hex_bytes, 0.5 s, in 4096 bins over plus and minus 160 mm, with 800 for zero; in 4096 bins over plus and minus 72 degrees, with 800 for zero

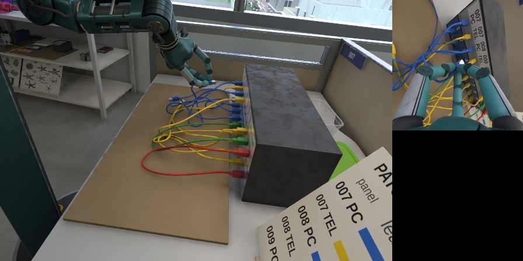R 48 284 686, 71 68 16, 52 -36 -78, 8, tips 0 -15 151, 6 3 151, -13 8 151. Base. Camera 442, 4 57 82, 100 -7 0

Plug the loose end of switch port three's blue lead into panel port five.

6FDB76A7D6DF75A943FFF8008237E97D87ED7E48327DA7E0800800800
